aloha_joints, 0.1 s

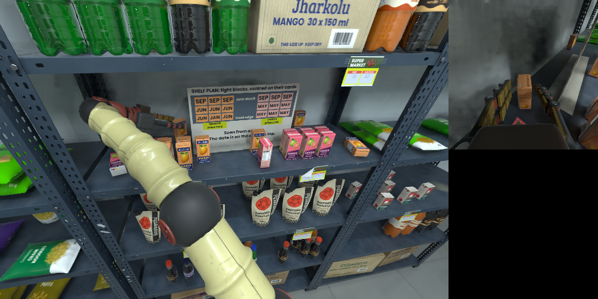R joints -38 38 6 40 -64 90 83, 776 261 87, 59 -68 -44, -75 -66 0, 58. Torso joints 34. Base. Head -10 32. Camera 66 181 396, 83 -15 -53, -17 -98 1
[-0.656, 0.658, 0.097, 0.700, -1.113, 1.565, 1.447, 0.44, 0.034, 0.000, 0.000, 0.000, -0.174, 0.559]

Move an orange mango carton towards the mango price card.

[-0.657, 0.659, 0.097, 0.700, -1.113, 1.566, 1.445, 0.14, 0.034, 0.000, 0.000, 0.000, -0.176, 0.561]
